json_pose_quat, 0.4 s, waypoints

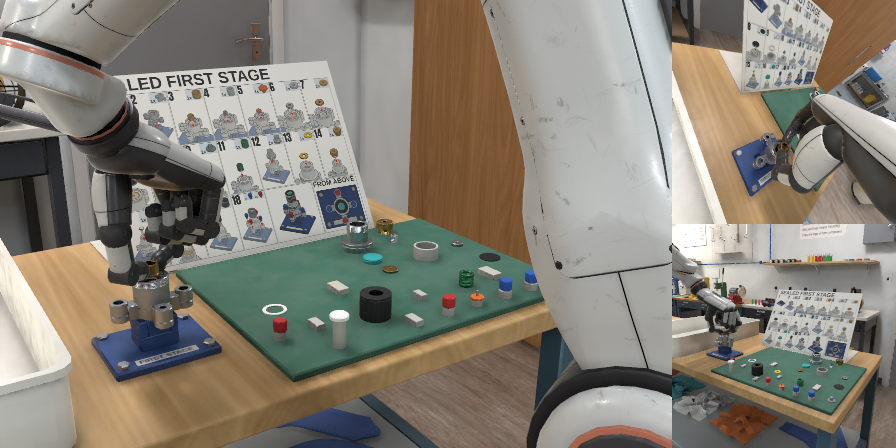R 621 46 90, 1 0 -100, 49 -87 0, 4, tips 25 48 155, 25 83 156, 9 63 91, -14 60 81, -31 58 74. Base. Camera -97 340 406, 75 -57 -32, -61 -79 0
{"arm": {"position": [0.621, 0.046, 0.090], "rotation": [0.001, 0.967, 0.255, 0.004], "gripper": 0.004, "thumb": [0.025, 0.048, 0.155], "index": [0.025, 0.083, 0.156], "middle": [0.009, 0.063, 0.091], "ring": [-0.014, 0.060, 0.081], "little": [-0.031, 0.058, 0.074]}, "base": [0.000, 0.000, 0.000]}

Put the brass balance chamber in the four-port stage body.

{"arm": {"position": [0.621, 0.047, 0.092], "gripper": 0.000, "thumb": [0.025, 0.051, 0.153], "index": [0.025, 0.081, 0.155], "little": [-0.030, 0.058, 0.075]}, "base": [0.000, 0.001, 0.000]}
